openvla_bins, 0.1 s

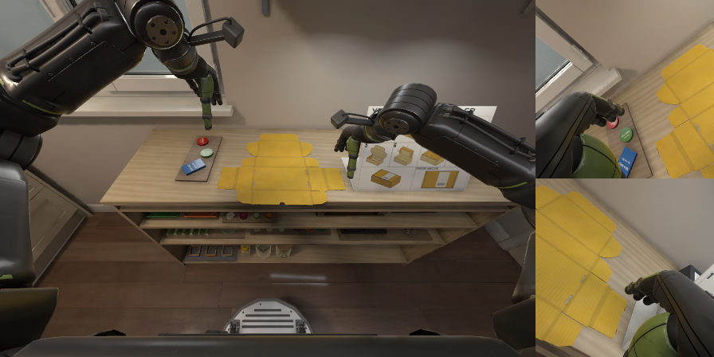R 221 -53 516, 0 71 71, 1 -71 71, 96, tips 15 -12 123, 21 106 124, 4 106 125, -13 107 122, -28 104 102. L -136 -167 445, 0 66 75, 0 75 -66, 96, tips 15 12 123, 21 -106 124, 4 -106 125, -13 -107 122, -28 -104 102. Base. Head 0 49. Camera 1399, 0 -66 -75

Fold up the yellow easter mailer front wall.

131 126 137 128 128 128 255 128 128 128 128 128 128 128 128 128 128 128 128 128 128 128 128 133 142 127 128 128 255 128 128 128 128 128 128 128 128 128 128 128 128 128 128 128 128 128 128 128 128
